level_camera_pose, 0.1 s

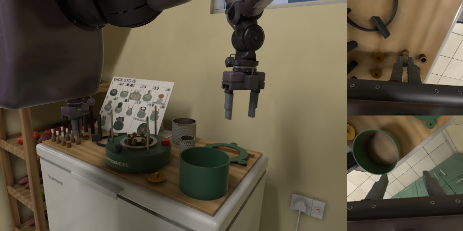R 196 164 659, 0 100 0, 94 0 35, 69. L -414 339 977, 0 100 0, -42 0 -91, 9. Base. Camera 407, 0 25 97, 100 -2 0
R549541415500600500594500535069 L397585494500600500458500409009 B500500500

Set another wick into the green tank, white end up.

L397580494500600500458500409007
